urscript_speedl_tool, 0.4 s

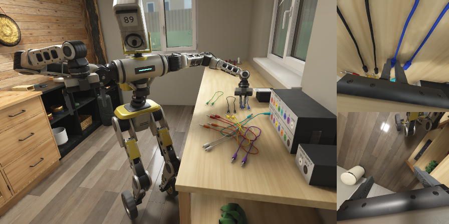R -320 247 684, 0 100 0, 85 0 53, 110. L 463 490 1202, -15 88 -45, 95 0 -31, 12. Base. Camera 507, -2 38 92, 100 6 0

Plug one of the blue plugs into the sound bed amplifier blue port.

speedl(in_tool([0.000, 0.000, 0.000, 0.00, 0.00, 0.00]), a=5) # right
rq_move(0) # right
speedl(in_tool([-0.043, -0.001, -0.089, -0.01, 0.02, -0.04]), a=5) # left
rq_move(255) # left
set_base([0.000, 0.000, 0.000])
